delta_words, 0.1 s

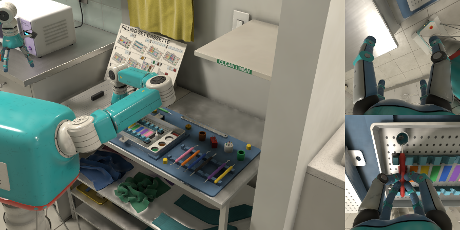R -219 1003 1524, -1 100 -1, 9 -1 -100, 12, tips 0 -12 123, 13 0 123, 0 13 123, -13 0 123. L -650 779 1601, 0 100 0, 94 0 -35, 126, tips 0 73 123, 73 0 123, 0 -73 123, -73 0 123. Base. Camera 1789, 0 55 84, 100 0 0

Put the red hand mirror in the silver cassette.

R down 2 tipaway 0 open 7t500497500i504500500m500504500r496500500 L right 0
